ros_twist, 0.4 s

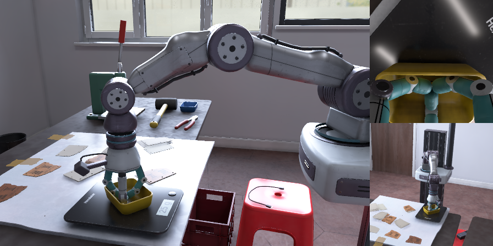R 525 169 29, 1 0 -100, 31 -95 0, 3, tips 0 -7 110, 7 4 111, -7 4 111. Camera 280 730 389, 19 -93 -30, -98 -20 0

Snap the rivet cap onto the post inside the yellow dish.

twist: {linear: {x: 0.000, y: 0.000, z: 0.000}, angular: {x: 0.00, y: 0.00, z: 0.00}}
gripper: {position: 0.003}
thumb: {thumb_x: 0.000, thumb_y: -0.010, thumb_z: 0.005}
index: {index_x: 0.013, index_y: 0.011, index_z: 0.009}
middle: {middle_x: -0.012, middle_y: 0.012, middle_z: 0.010}
